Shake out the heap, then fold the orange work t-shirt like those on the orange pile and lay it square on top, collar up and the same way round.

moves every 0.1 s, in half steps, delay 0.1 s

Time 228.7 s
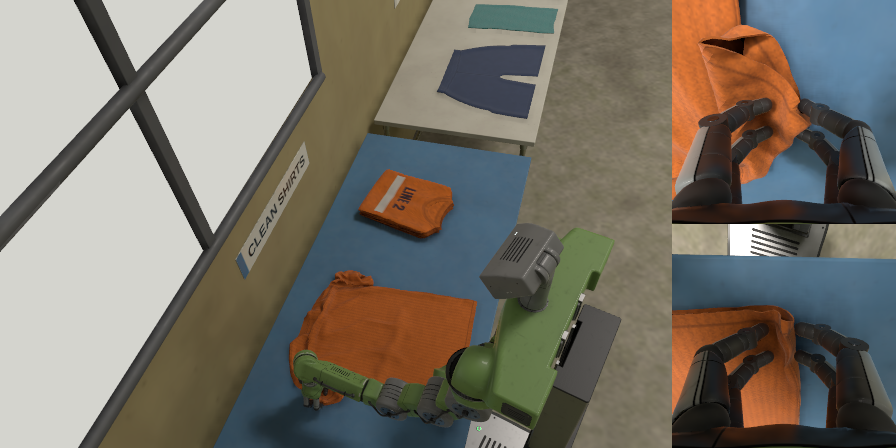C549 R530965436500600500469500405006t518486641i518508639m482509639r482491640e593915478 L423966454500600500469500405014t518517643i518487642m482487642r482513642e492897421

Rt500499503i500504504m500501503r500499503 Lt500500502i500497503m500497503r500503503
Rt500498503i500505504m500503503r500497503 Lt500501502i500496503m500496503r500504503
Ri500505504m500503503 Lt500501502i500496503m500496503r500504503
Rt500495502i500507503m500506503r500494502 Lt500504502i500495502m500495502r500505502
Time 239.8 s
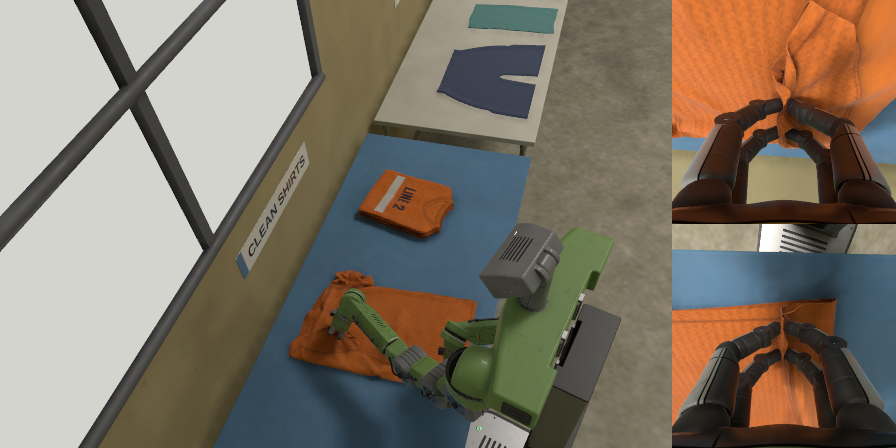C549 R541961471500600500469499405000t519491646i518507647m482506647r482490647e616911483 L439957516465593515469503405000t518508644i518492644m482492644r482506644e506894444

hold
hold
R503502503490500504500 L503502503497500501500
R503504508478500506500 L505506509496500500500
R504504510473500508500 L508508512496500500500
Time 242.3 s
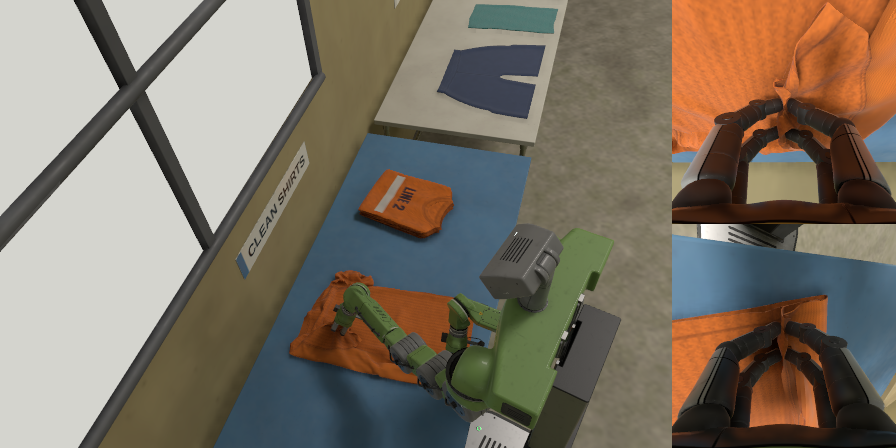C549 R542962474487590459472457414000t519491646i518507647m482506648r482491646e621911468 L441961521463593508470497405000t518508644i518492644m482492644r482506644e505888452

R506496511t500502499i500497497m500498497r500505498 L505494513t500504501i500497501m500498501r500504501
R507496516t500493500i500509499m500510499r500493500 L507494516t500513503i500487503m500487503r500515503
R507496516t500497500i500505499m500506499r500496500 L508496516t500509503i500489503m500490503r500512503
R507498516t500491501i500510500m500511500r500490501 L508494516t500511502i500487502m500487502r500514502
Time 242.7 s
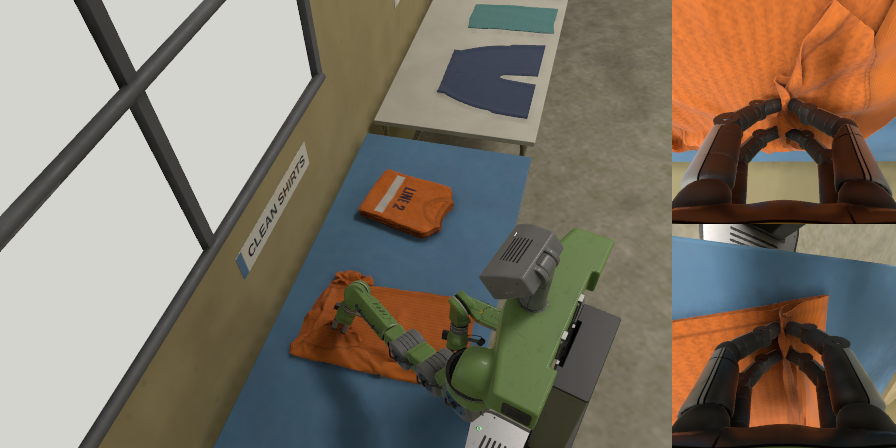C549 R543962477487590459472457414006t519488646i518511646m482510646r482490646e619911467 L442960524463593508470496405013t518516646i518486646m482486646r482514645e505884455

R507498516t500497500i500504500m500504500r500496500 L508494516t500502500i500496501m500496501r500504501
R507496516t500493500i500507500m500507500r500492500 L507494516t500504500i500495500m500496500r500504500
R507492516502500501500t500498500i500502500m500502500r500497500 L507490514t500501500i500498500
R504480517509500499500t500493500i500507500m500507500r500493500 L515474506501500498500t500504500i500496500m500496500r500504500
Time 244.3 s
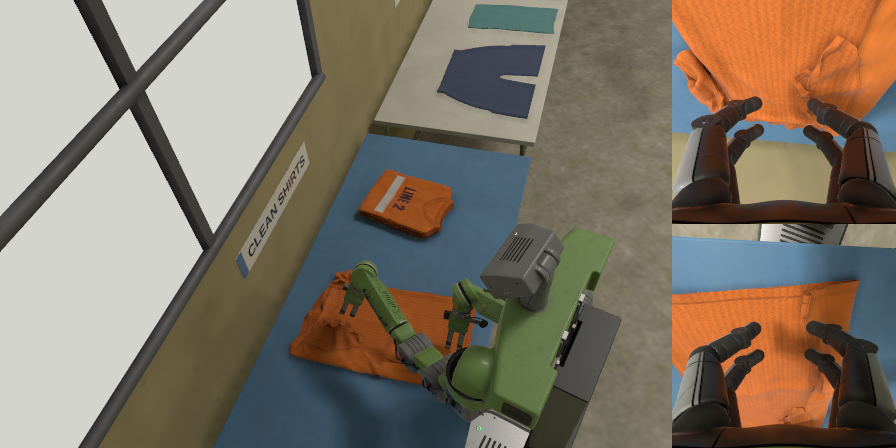C549 R545944492489599490470487406050t519467647i518533646m482533647r482467647e619906469 L455936529470594516468506405049t518533647i518468647m482467647r482533647e510889453

B502494500
B505483500
B509471501
B512460501
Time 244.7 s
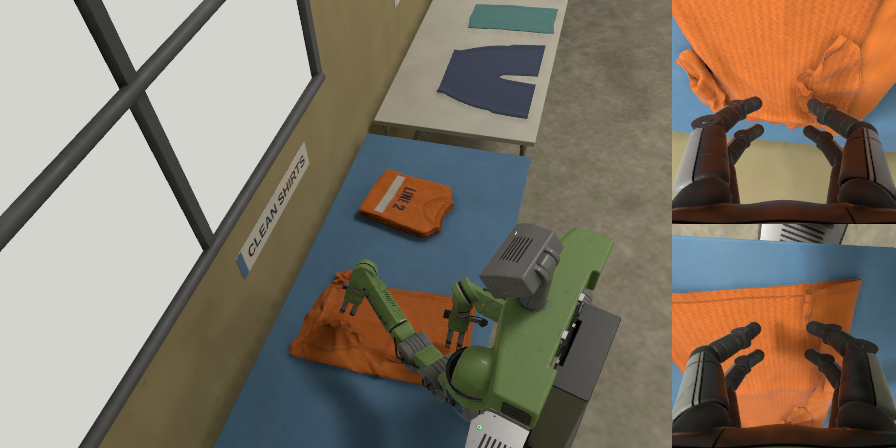C549 R546944495490599491470488405050t519467647i518533646m482533647r482467647e621906476 L455936532470594516468506405049t518533647i518467647m482467647r482533647e512889459

B514452500
B515447500
B516446500
B516447501
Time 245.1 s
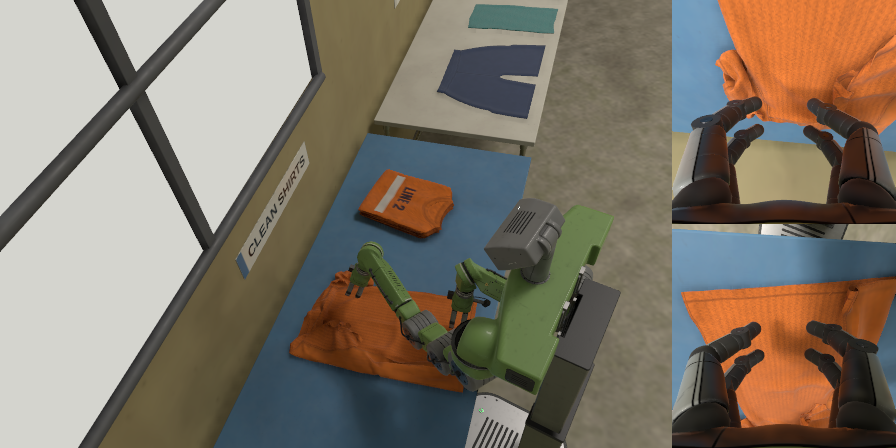C549 R553944518489599490470487406050t519467647i518533646m482533647r482467647e628906498 L462937555470594516468506405050t518533647i518467647m482467647r482533647e519889481

B515451501
B513457500
B510467500
B506478500
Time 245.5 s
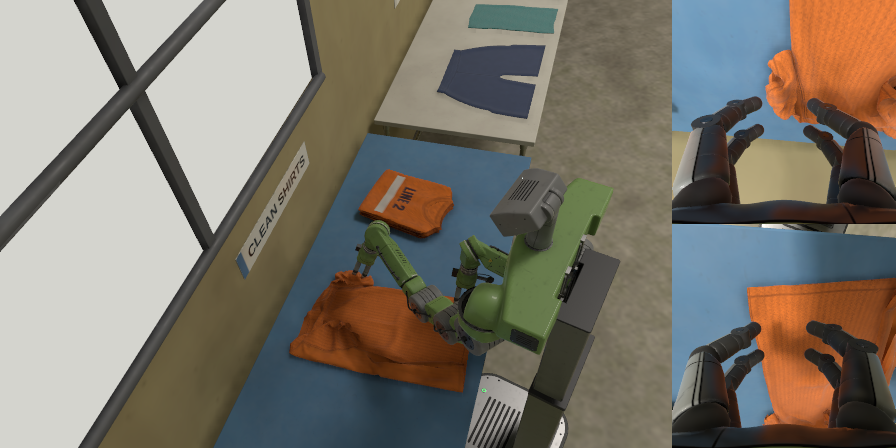C549 R558944538489599490470487405050t519467647i518533646m482533647r482467647e633906517 L468936575470594516468505405050t518533647i518467647m482467647r482533647e524889499

B503490500
hold
hold
hold
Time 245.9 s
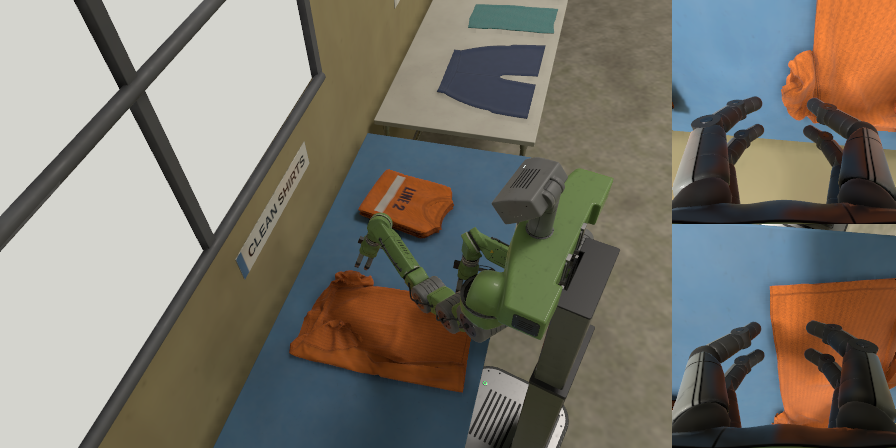C549 R560944541489599490470487405050t519467647i518533646m482533647r482467647e634906520 L469936579470594516469506405050t518533647i518467647m482467647r482533647e525889502

hold
hold
hold
hold
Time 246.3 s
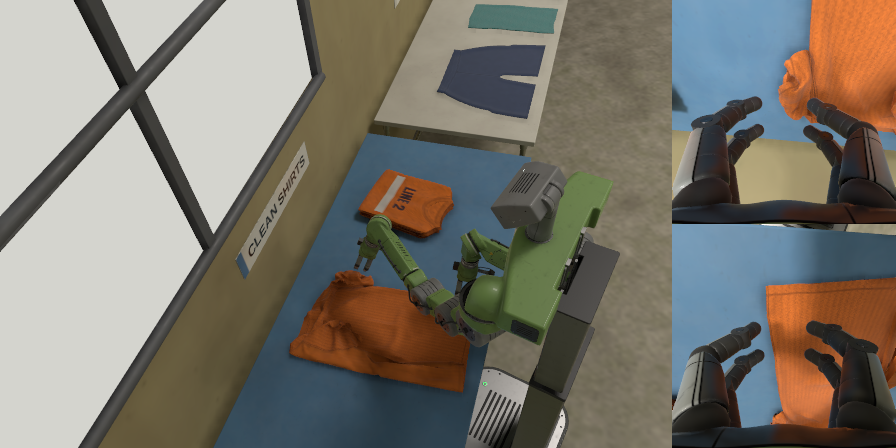C549 R559944541489599490470487405050t519467647i518533646m482533647r482467647e634906519 L469936579470594516469506405050t518533647i518467647m482467647r482533647e525889502

hold
hold
L499498493
R499500493 L499498493 B501499499
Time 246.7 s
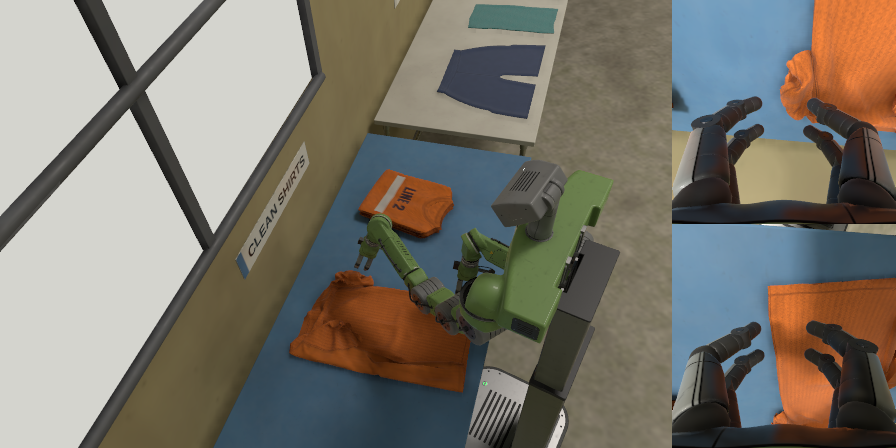C549 R560944541489599490470487405050t519467647i518533646m482533647r482467647e634906519 L469936579470594516468506405050t518533647i518467647m482467647r482533647e525889502

R498500490 L496498488 B501497498
R495498487500498500500 L492500482500498500500 B502494496
R492498482 L491500475 B503492495
R492500477500498500500 L491498470500498500500 B503490494
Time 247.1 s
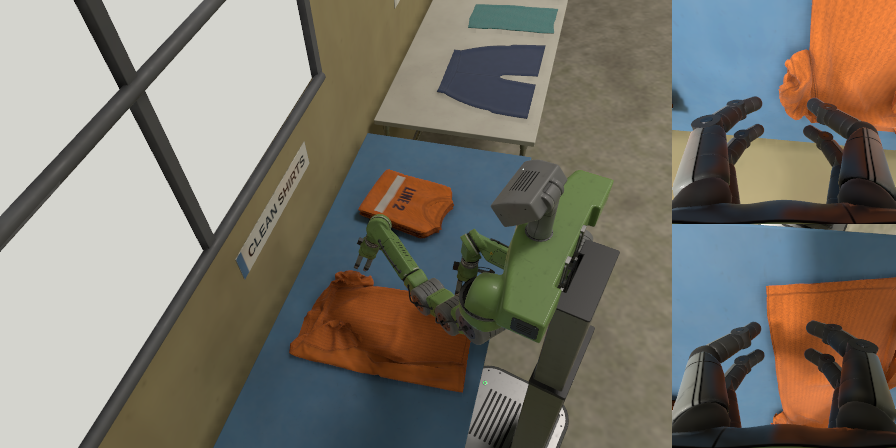C549 R559944541489599490470488405050t519467647i518533646m482533647r482467647e635906523 L469936578470594516468506405050t518533647i518467647m482467647r482533647e525891503

R492500473500498500500 L489500465500496500500 B503489494
R489498469499496502500 L484498459 B504488493
R488498467499496502500 L484498455500496500500 B505487492
R487500464500496500500 L482498454 B505486491
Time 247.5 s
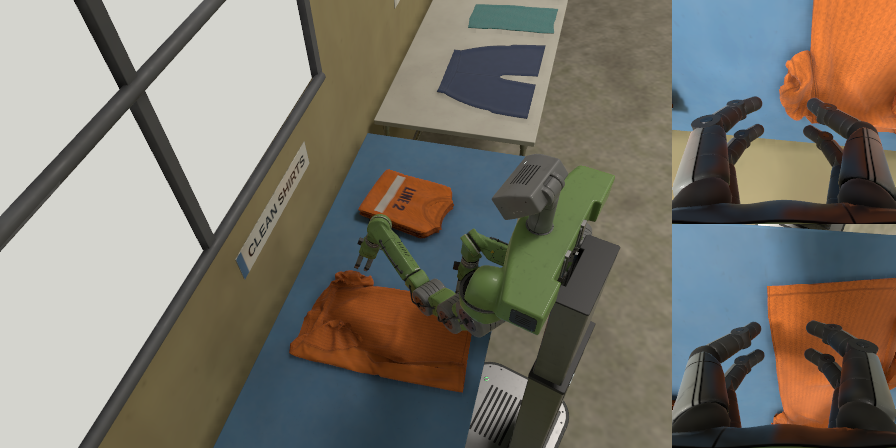C549 R559944541489599490470488405050t519467647i518533646m482533647r482467647e637907531 L469936578470594516468506405050t518533647i518467647m482467647r482533647e527895504

R486500462500496500500 L481500451498496499500 B505486491
R486500462498496499500 L481500451499496502500 B506485490
R487498462498496499500 L481498451500496500500 B506485490
R487498464500496500500 L481500451500496500500 B505485491
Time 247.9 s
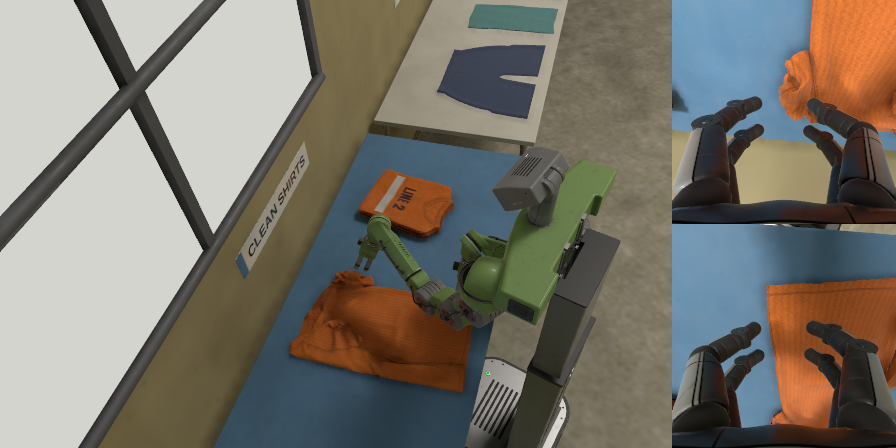C549 R559944541490599490470488405050t519467647i518533646m482533647r482467647e638908541 L469936578470594516468506405050t518533647i518467647m482467647r482533647e529899507

R487500464 L480498453500496500500 B505486491
R489500465499496502500 L482498454500496500500 B505486492
R490498468 L485498457 B504487492
R488498471 L487500462498496499500 B503489493
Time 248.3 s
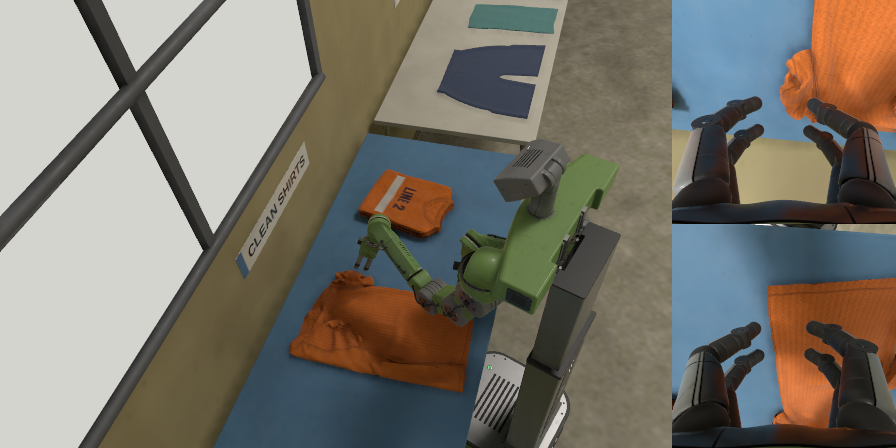C549 R559944542489599491470488405050t519467647i518533646m482533647r482467647e638910549 L469936579470594516469506405050t518533647i518467647m482467647r482533647e531902509

R491500475500498500500 L488498467 B503491494
R492498477 L490500472500498500500 B503492495
R494498482500498500500 L492500477 B503493496
R496500488 L495498485 B502496497
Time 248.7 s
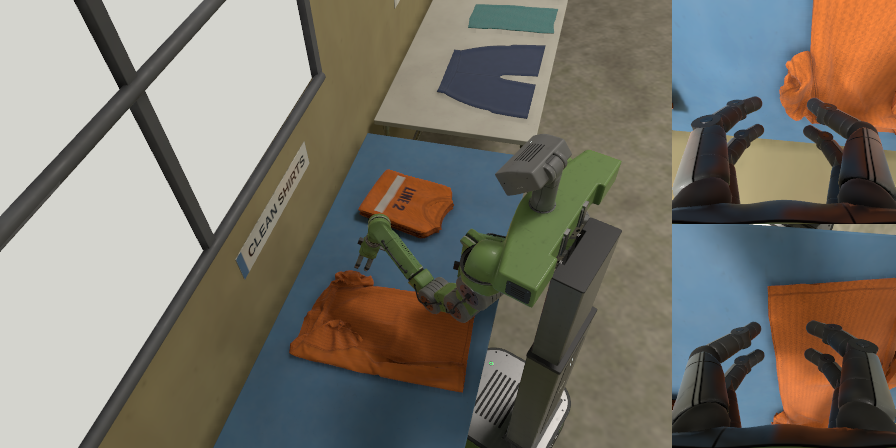C549 R560944541489599491470488406050t519467647i518533646m482533647r482467647e638910553 L469936579470594516468506405050t518533647i518467647m482467647r482533647e532903511

L497498492 B501498499
hold
hold
hold
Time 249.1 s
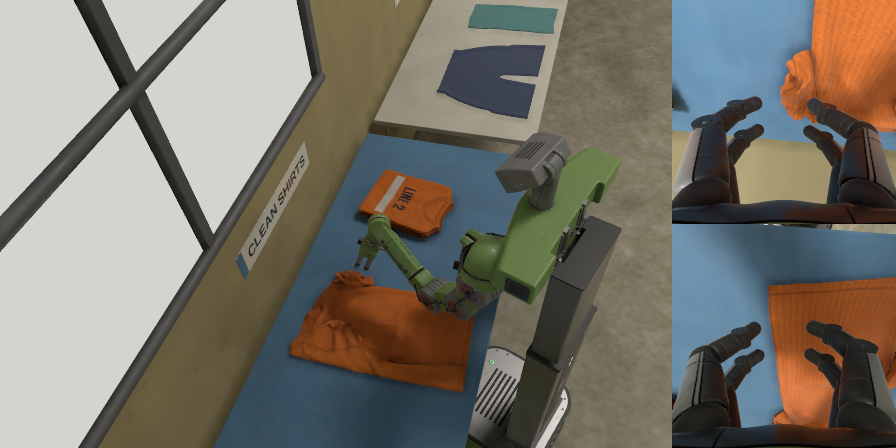C549 R560944542489599490470488405050t519467647i518533646m482533647r482467647e638910554 L469936579470594516468506405050t518533647i518467647m482467647r482533647e532903511

hold
hold
R505518498503500497500 L486524507495500491500
R510534498508500492500 L471550514490500483500
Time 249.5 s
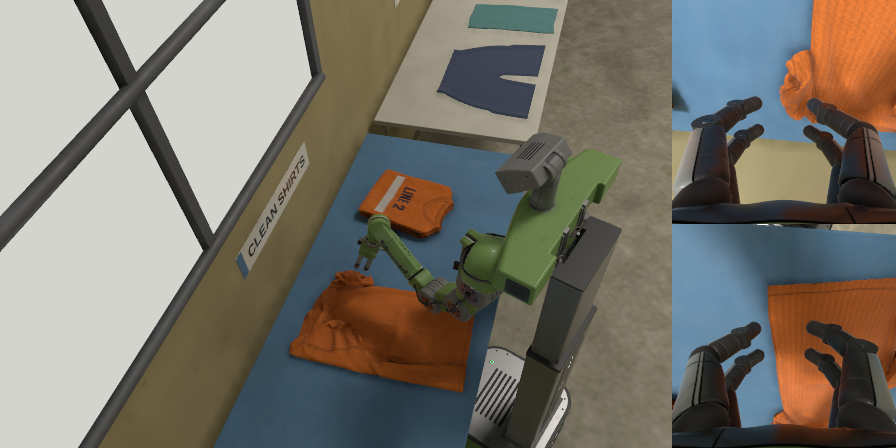C549 R560944542489599491470488405050t519467647i518533646m482533647r482467647e638911554 L469937579471594516468506405050t518533647i518467647m482467647r482533647e531902512

R510542496508500490500 L462562514489500480500
R510542496508500490500 L462562514488500482500
R512542496508500490500 L463560515488500482500
R512540496508500490500 L468556515490500483500
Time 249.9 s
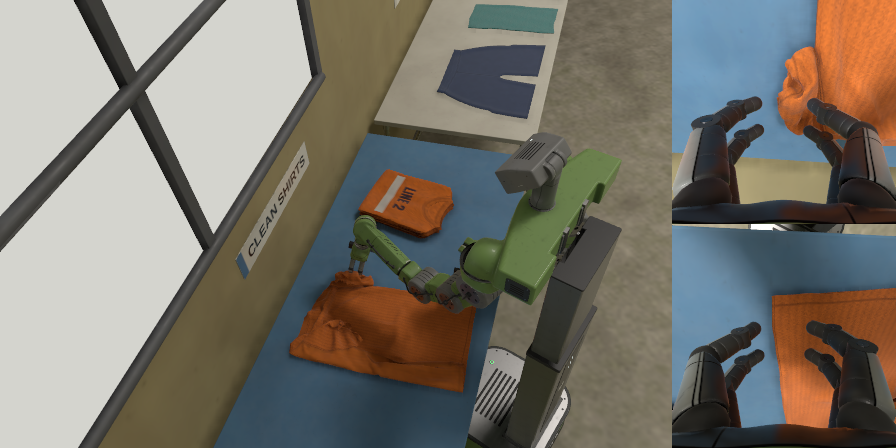C549 R562954541496600497469496405050t519467647i518533646m482533647r482467647e637912555 L461951582485599506469501405050t518533647i518467647m482467647r482533647e519892521

R508534497 L479544509494500489500
R505526498 L490530502
R503522497 L496526500
R503522497 L496524498
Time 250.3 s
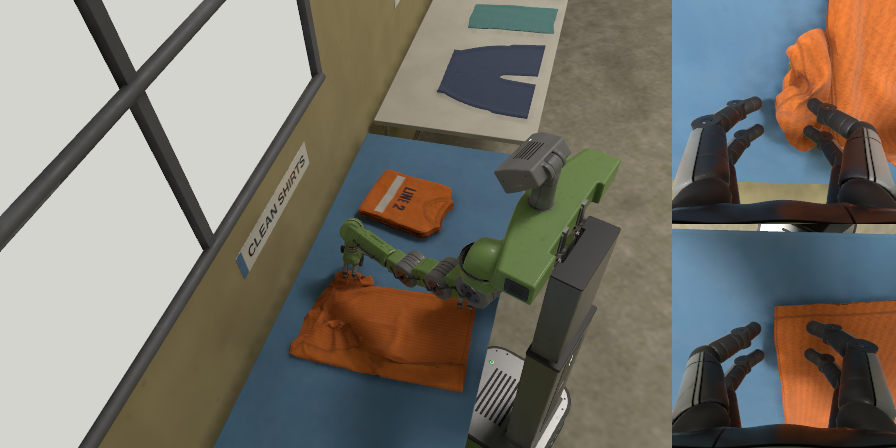C549 R563961541500600500469500405050t519467647i518533646m482533647r482467647e638913556 L457960584492600502469499405050t518533647i518467647m482467647r482533647e513883527

R503522497 L496524498
R503520499 L496524500
R503512499 L497514501
hold
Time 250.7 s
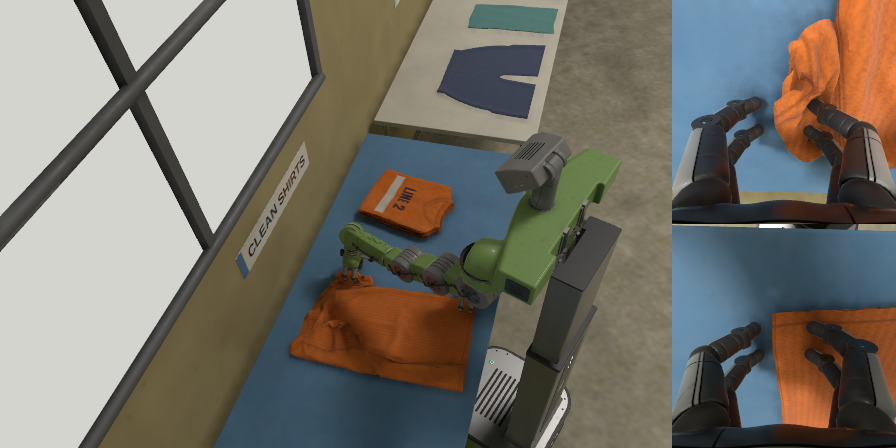C549 R564965541500600500469500405049t519467647i518533646m482533646r482467647e639913556 L455964584491600502469499405050t518533647i518467647m482467647r482533647e510877529

hold
Rt500503500i500498500m500498500r500503500 Lt500497500i500502500m500502500r500498500
Rt500504499i500495499m500495499r500505499 Lt500493499i500511498m500511498r500490498
Rt500511498i500484497m500484497r500517497 Lt500485496i500521494m500521494r500479494
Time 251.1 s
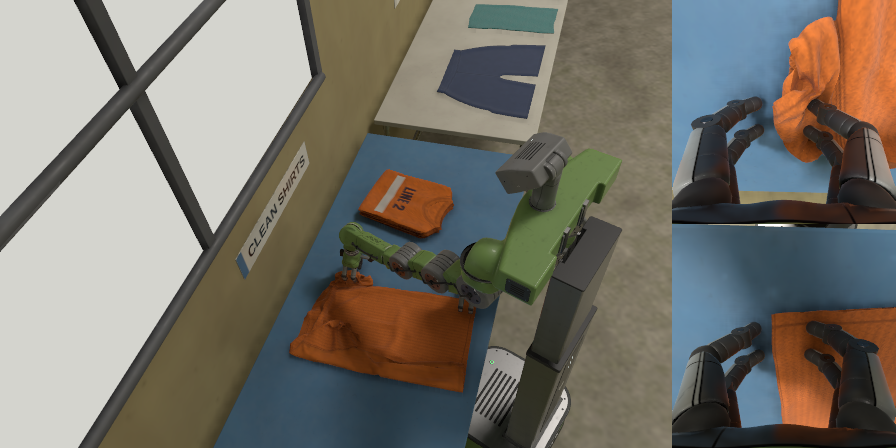C549 R564965541499600499469499405046t519469646i518532646m482532646r482469646e639913556 L455964584491600502469499405045t518531646i518470647m482470647r482530647e510877530

Rt500502500i500497500m500497500r500503500 L503506497503500499500t500481495i500527491m500527491r500473492
Rt500508498i500489498m500489498r500512497 Li500518495m500518495r500482495
Rt500512497i500486496m500485496r500515495 Lt500494500i500506500m500506500r500494500
Rt500509498i500490498m500490498r500511497 Lt500499502i500498503m500499503r500501503
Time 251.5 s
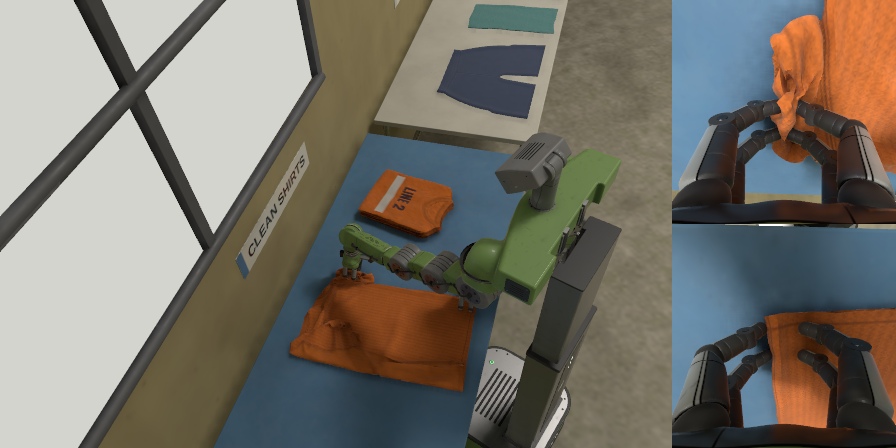C549 R564965541500600500469499405024t519479644i518519644m482519644r482483643e639913556 L455965584492600503469500405005t518514642i518493641m482491641r482510641e510878529

Rt500503500i500497500m500496500r500503500 Lt500502503i500495504m500497503r500503503
Rt500500502i500502502m500502502r500497503 Li500496503m500497502r500503502
Rt500499502i500503502m500503502 Lt500502502i500496502m500497502
Rt500498501i500504502m500504502r500496502 L503502497t500504502i500495502m500495502r500505502
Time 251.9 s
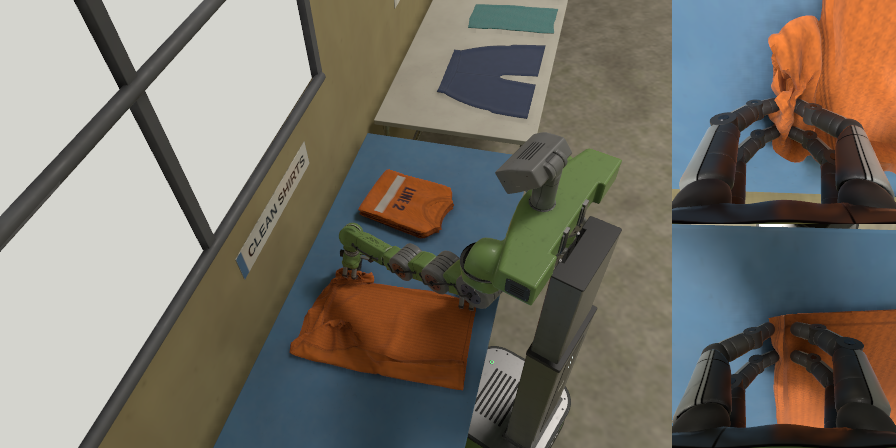C549 R564965541500600500469500405016t519483645i518516644m482515644r482485644e639913556 L455965584492600503469500405010t518514644i518488645m482488644r482512644e510878529

Rt500495501i500507502m500507502r500493502 Lt500507502i500491502m500491502r500509502
Rt500493501i500508502m500509502r500491502 Lt500510502i500489502m500489502r500511502
Rt500494501i500508502m500508502 Lt500510502i500491501m500491501r500509501
Ri500507502m500507502 Lt500510502
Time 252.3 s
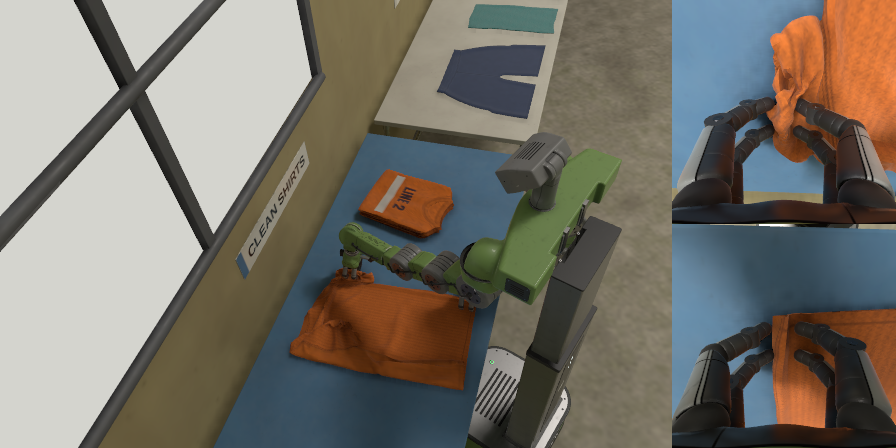C549 R564965541500600500469500405028t519477646i518521645m482521645r482477646e639913556 L455965585492600503469500405026t518520645i518478647m482478647r482522646e510878529

Ri500507502m500506502r500498500 Lt500508502
Rm500506501 Lt500507502
Rt500502500i500501501m500501501r500502500 Lt500502502i500502500m500502500r500498500
Rt500503499i500496499m500495499r500506498 Lt500497500i500508498m500508498r500493498
Rt500511497i500484495m500482495r500517495 Lt500487496i500522493m500521493r500479493
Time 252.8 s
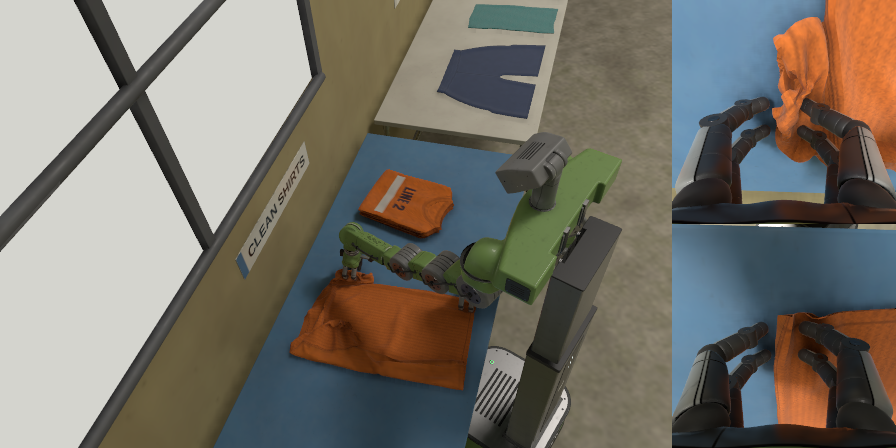C549 R564965541499600499469499405032t519476646i518524646m482524646r482476647e639913556 L455964585492600503469500405031t518524646i518476647m482477647r482524646e510878529

Rt500501500i500498500m500498500r500502500 Lt500478491i500532485m500532485r500469486
Rt500508498i500489497m500489497r500511497 Lt500483494i500523490m500522490r500478491
Rt500496502i500507503m500508503r500492503 Lt500494499i500507498m500509497r500491498
Ri500508503m500509503 Lt500498501i500502501m500505500r500496500
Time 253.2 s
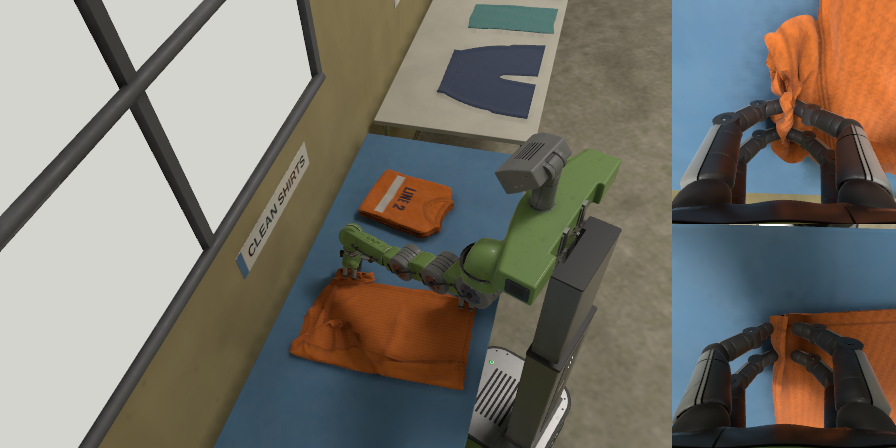C549 R564965541500600500469500405015t519483645i518514644m482514644r482487644e639913556 L455965584492600503469500405001t518512642i518494641m482492642r482509641e510878529

Ri500509503m500512503 Lt500500501i500499502m500502501r500499501
Rt500501501i500502502m500504502r500499501 Lt500500501i500499502m500501501r500500501
Rt500506498i500492498m500491498r500510497 Lt500502501i500497502m500499501r500502501
Rt500502500i500500501m500499501r500502500 Lt500504502i500493502m500494502r500506502
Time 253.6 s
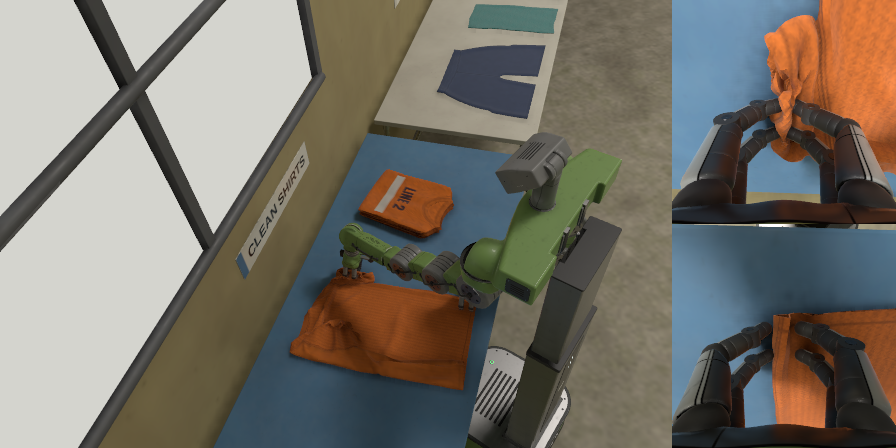C549 R564965541499600500469499405023t519480647i518519646m482520646r482480647e639913556 L455965584492600503469500405004t518512644i518492644m482491644r482510644e510878529

Rt500505498i500493498m500493498r500508498 Lt500506503i500490503m500491503r500508503
Rt500511497i500486495m500486495r500514495 Lt500507503m500492502r500507502
Rt500512496i500484494m500485494r500516494 Lt500507503
Rt500506498i500492497m500492497r500508497 Lt500508502
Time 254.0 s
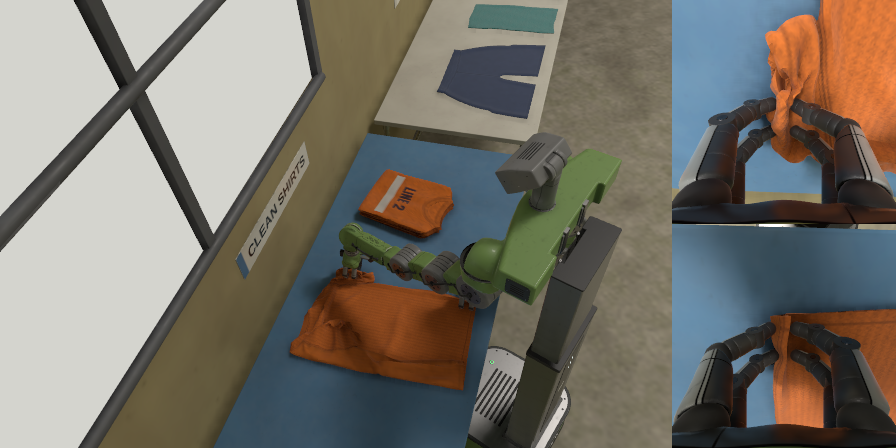C549 R564965541500600500469500405003t519489644i518509643m482510643r482491643e639913556 L455965585492600503469500405015t518514645i518483647m482483647r482517646e510878529

Rt500502500i500497500m500496499r500504499 Lt500502502i500502500m500503500r500498500
Lt500495499i500512496m500512496r500489497
Rr500503499 Lt500485494i500525489m500524489r500477490
Rt500502500i500499500m500498500r500502500 Lt500477489i500533481m500532482r500468482
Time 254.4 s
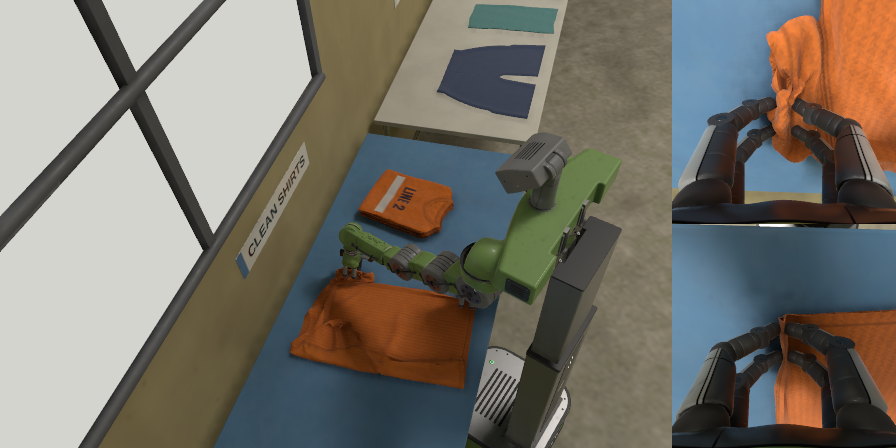C549 R564965541500600500469500405002t519490645i518508644m482510644r482492644e639913556 L455965584492600503469500405008t518513645i518488645m482488645r482512645e510878529

Rt500500501i500501501m500499501r500501501 Lt500485493i500521489m500521489r500479489
Rt500502500i500498500m500497500r500503500 Lt500485493i500521489m500522489r500478489
Rt500510496i500487495m500486494r500514494 Lt500477487i500532479m500533479r500467479
Rt500518491i500476487m500475487r500525486 Lt500474484i500535474m500536475r500464475
Rt500528483i500464474m500463474r500537473 Lt500473483i500537473m500537473r500462473
Rt500530480i500461470m500460470r500540469 Lt500473483i500538472m500538472r500462472
Rt500530480i500460470m500460470
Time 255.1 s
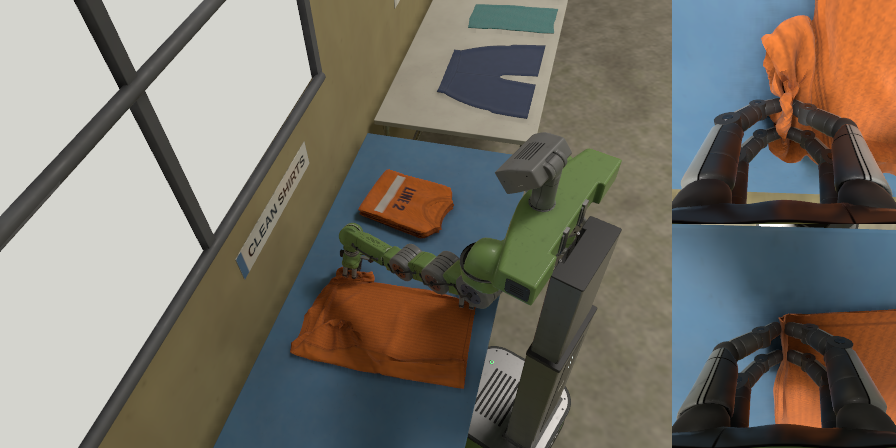C549 R564965541500600500469500405000t519492645i518508644m482509644r482492644e639913556 L455965584492600503469500405000t518509644i518493643m482492643r482509643e510878529

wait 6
R502502501
R501502503
hold
hold
hold
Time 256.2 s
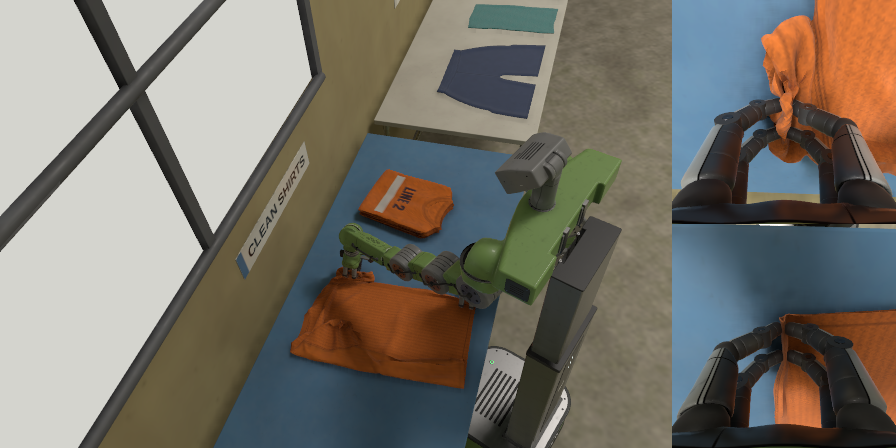C549 R564965541500600500469500405000t519492645i518508644m482509644r482492644e639913556 L455965584492600503469500405000t518509644i518493643m482492643r482509643e510878529

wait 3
R499494491503500499500 L498490484503500499500
R498488484505500498500 L493476469503500497500
R495484481507500499500 L491468459505500498500
R496484479507500499500 L491466459505500498500
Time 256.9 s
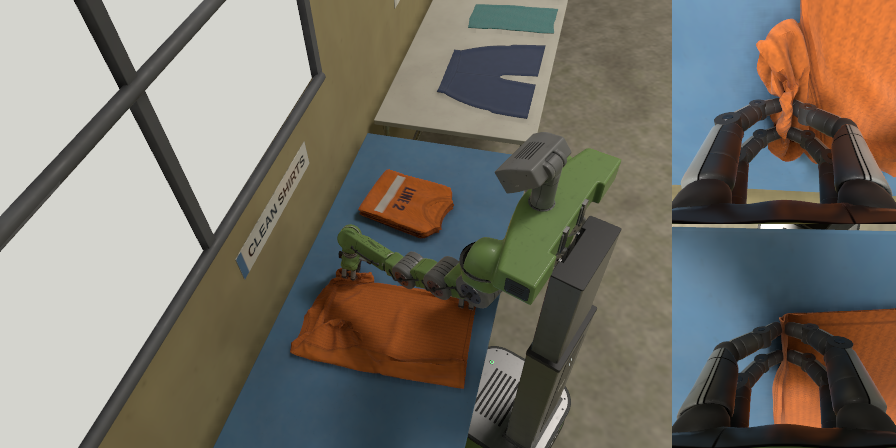C549 R563963539501600503469503405000t519492645i518508644m482509644r482492644e636913556 L454961580493600505469503405000t518509644i518493643m482492643r482509643e513887522

R496484479505500498500 L493468460505500498500
R497486481505500498500 L492466462505500498500
R496486483505500498500r500540469 L490468461503500497500
R495484481505500498500 L489470463503500497500
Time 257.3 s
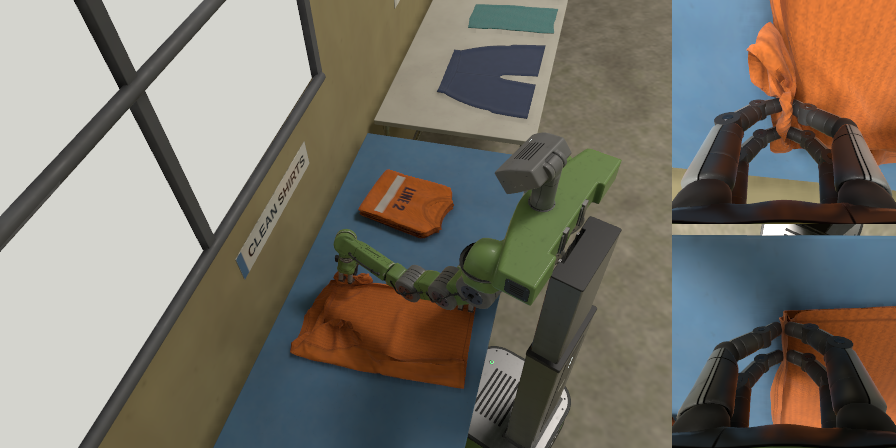C549 R562960535502600507469507405000t519492645i518508644m482509644r482492644e632913556 L452954571495599509469507405000t518509644i518493643m482492643r482509643e514892515

R495484481505500498500 L489470463503500497500
R495486481505500498500 L492470462503500497500
R497486481505500498500 L491468464505500498500
R497484481505500498500 L491468464505502498500
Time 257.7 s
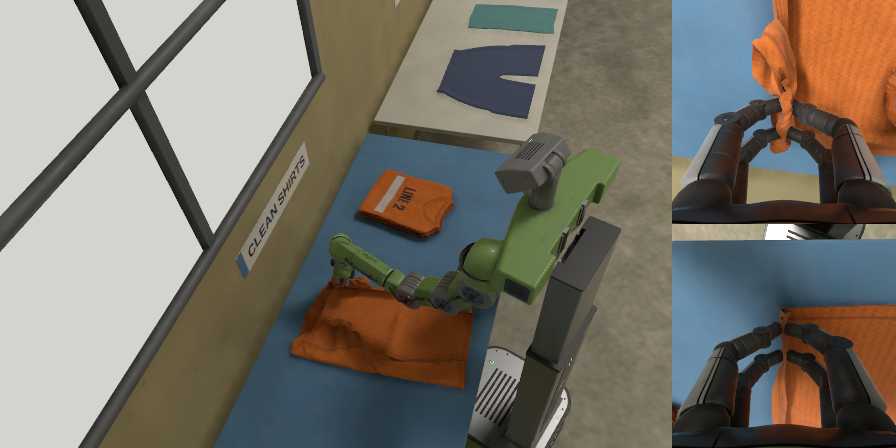C549 R561957531504599511469512406000t519492645i518508644m482509644r482492644e627912555 L449948564496599513469511405000t518509644i518493643m482492643r482509643e513894510

R497484481505500498500 L491468464503502497500
R497484481504500500500 L491468464503500497500
R497484481504500500500e482480491 L491468464506500496500e495500491
R497486481505500498500e482476491 L489472463e492502488
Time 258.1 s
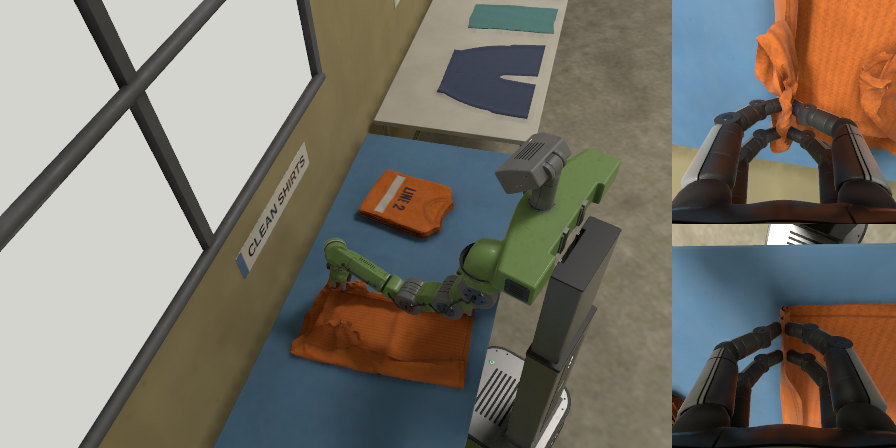C549 R560954527505599515469516406000t519492645i518508644m482509644r482492644e623909553 L447941556499599516469515406000t518509644i518493643m482492643r482509643e512895506

R497496481507500499500e480484490 L491492464505500498500e494506482
R497506481507500499500e481494488 L492514466505500498500
R497510481508500497500e479494487 L492522466505500498500e498506488
R497510481508500497500 L494522467504500500500
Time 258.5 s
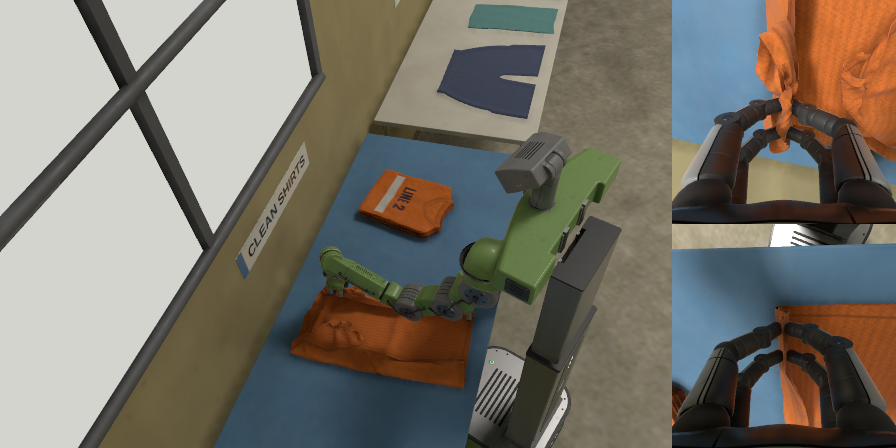C549 R559954523507598520470522407000t519492645i518508644m482509644r482492644e619907551 L445943549500598520469519407000t518509644i518493643m482492643r482509643e511897501

R497510481509500499500m500460470 L495524465506500500500
R499512482509500499500 L493524465506500500500
R499512482508500497500 L492522466506500500500
R498510484508500497500 L494522467506500500500
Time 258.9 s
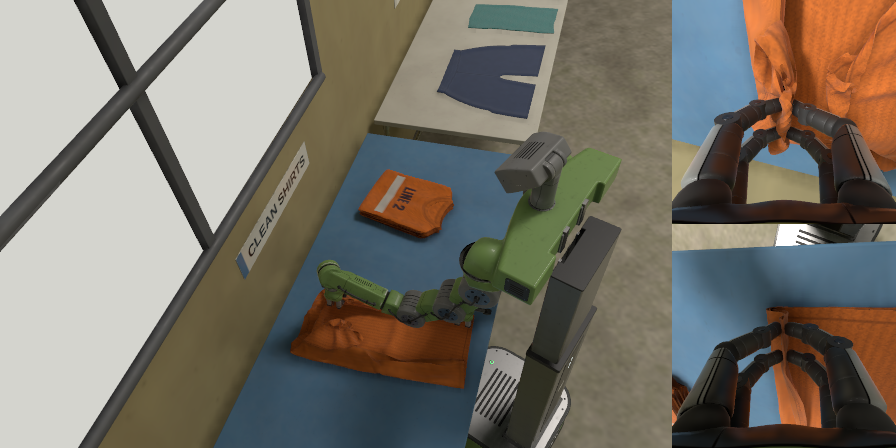C549 R558957520509596527470528409000t519492645i518508644m482509644r482492644e614906547 L443948542500597524469523408000t518509644i518493643m482492643r482509643e512900496

R496510483507500499500e481484483 L494524467504500500500e503508488
R497510481507500499500 L492524466504500500500e499510482
R499510482508500497500 L491522468506500500500e497508481
R498510484508500497500 L494522467507500499500
